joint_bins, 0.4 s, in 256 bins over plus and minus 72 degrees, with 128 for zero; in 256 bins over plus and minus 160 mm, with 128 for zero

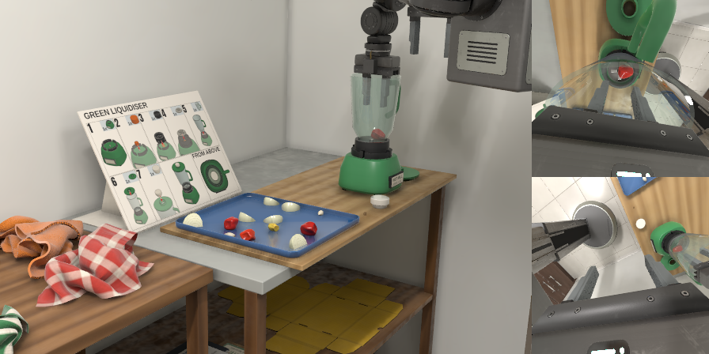R joints 128 -7 -97 120 -60 26 121, 320 39 405, 0 0 -100, 98 17 0, 82. L joints 101 -8 -118 68 -66 21 99, 569 -12 250, 0 0 -100, -93 -36 0, 40. Torso joints 923. Camera -840 1143 534, 83 -49 -26, -50 -86 1

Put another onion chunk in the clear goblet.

128 128 128 128 128 128 128 191 129 128 129 128 127 129 128 93 128
